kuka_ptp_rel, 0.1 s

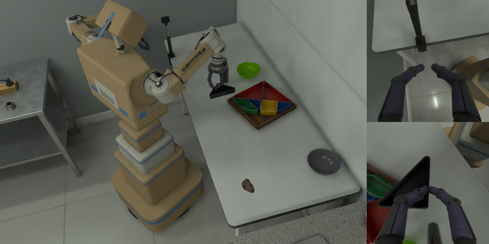R joints 115 9 -130 79 -71 40 45, 401 -215 115, -26 -9 -96, -31 95 -1, 0, tips 0 -6 145, 0 7 146. L joints 72 89 -75 116 -48 5 169, 405 396 119, 48 -38 -79, -62 -79 0, 14, tips 0 15 147, 0 -15 147. Torso joints 422. Base. Camera -535 -1168 1290, 40 56 -73, 73 -67 -11

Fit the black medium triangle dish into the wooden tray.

R: PTP_REL {A1 1.13, A2 0.61, A3 -1.43, A4 1.61, A5 0.66, A6 -0.98, A7 -5.04}
